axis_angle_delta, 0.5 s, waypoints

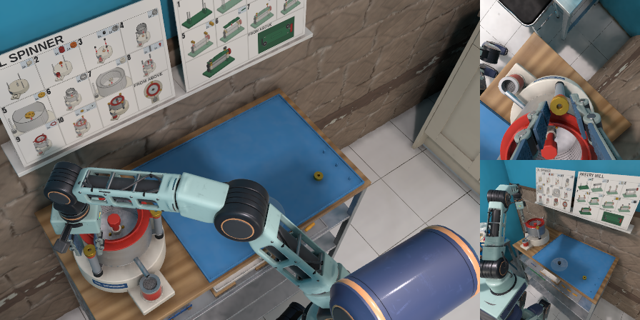R 580 252 238, 0 0 -100, 74 68 0, 36. Base. Camera -3 526 1445, 32 -48 -82, -78 -62 6

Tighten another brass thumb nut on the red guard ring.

position: 0.0 0.1 0.0; rotation: 0.00 0.00 1.00 28.2; gripper: 0.0
base: 0.0 0.0 0.0
